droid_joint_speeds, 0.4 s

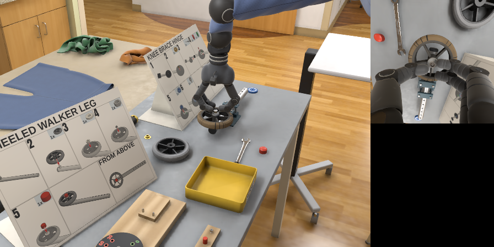R joints 110 39 -112 98 -79 14 127, 799 -261 920, -1 0 -100, 94 35 -1, 13, tips 0 -19 159, 15 17 160, -15 17 160. Torso joints 604. Base. Camera 116 740 1585, 55 -66 -51, -77 -64 1

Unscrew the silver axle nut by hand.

[-0.04, 0.02, 0.06, 0.02, -0.03, -0.03, 0.87, 0.92, 0.000, 0.000, 0.000, 0.000, 0.000, 0.000, 0.000, 0.000, 0.000, 0.001, 0.000, 0.000, 0.000]
